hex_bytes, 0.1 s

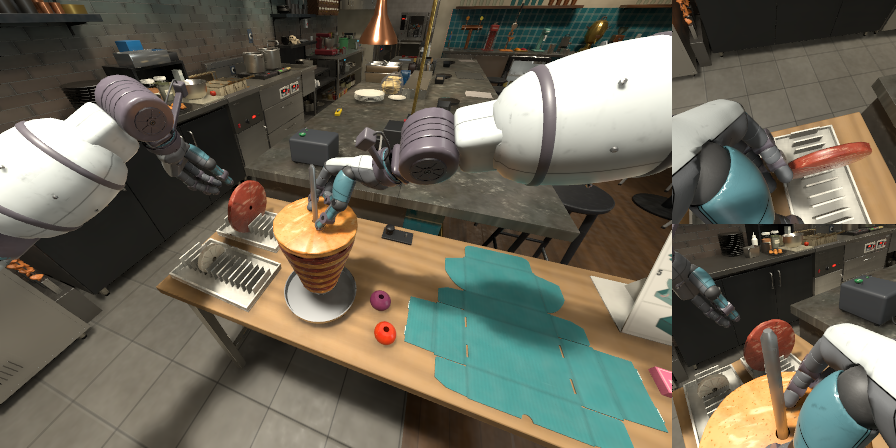R -40 315 395, -54 82 -19, -33 0 94, 26, tips 21 26 153, 22 90 154, 8 55 93. L -315 338 556, 55 78 30, 83 -46 -32, 36, tips 22 -30 153, 29 -87 155, 6 -87 155. Base. Head 6 41. Camera 624, 0 66 75, 100 0 0

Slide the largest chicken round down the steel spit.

7FF80080A800800800BF98008008007FB8177FE80080080084075087D8D8815868B21800800800800800800800800800800800800800800
